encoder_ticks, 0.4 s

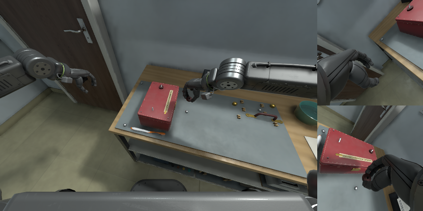R joints 108 58 -110 126 72 -50 38, 466 -135 934, 0 0 -100, 79 61 0, 19, tips 13 22 104, 20 53 105, 5 54 105, -9 35 47, -18 35 43. L joints 100 76 -99 109 83 -54 16, 521 320 944, 0 0 -100, -94 35 0, 36, tips 13 -15 104, 20 -63 106, 5 -63 105, -8 -34 55, -18 -32 50. Torso joints 648. Base. Head 0 52. Camera 128 0 1311, 61 0 -79, 0 -100 0
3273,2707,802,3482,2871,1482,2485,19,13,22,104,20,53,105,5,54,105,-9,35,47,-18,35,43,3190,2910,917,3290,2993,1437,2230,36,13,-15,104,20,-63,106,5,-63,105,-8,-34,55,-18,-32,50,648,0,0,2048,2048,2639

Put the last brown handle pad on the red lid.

3240,2506,843,3436,2893,1515,2476,4,14,32,102,19,47,104,5,49,103,-9,35,47,-18,35,43,3190,2910,917,3291,2994,1437,2230,36,13,-15,104,20,-63,106,5,-63,105,-8,-34,56,-17,-32,49,648,0,0,2048,2048,2639
